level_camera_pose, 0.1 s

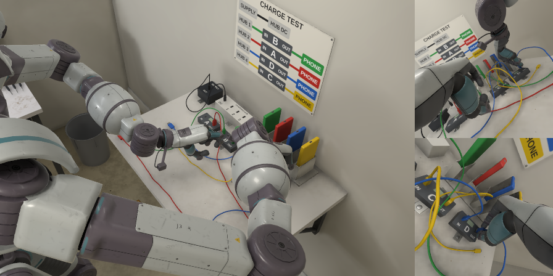R 241 1018 777, 19 92 -33, 78 6 63, 1, tips 27 43 153, 24 74 154, 9 55 84. L 16 983 872, 53 82 21, -76 58 -30, 13, tips 24 -35 133, 26 -82 135, 8 -54 92. Base. Camera 1882, 0 73 69, 100 0 0
R560755444519592467578506563001t500500500i500500500m500500500 L504746468553582521424558470013t500500500i500500500m500500500 B500500500

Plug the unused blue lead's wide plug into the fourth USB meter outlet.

R560755444519592467578506563000t502517495i503484494 Lt501500500i500499499
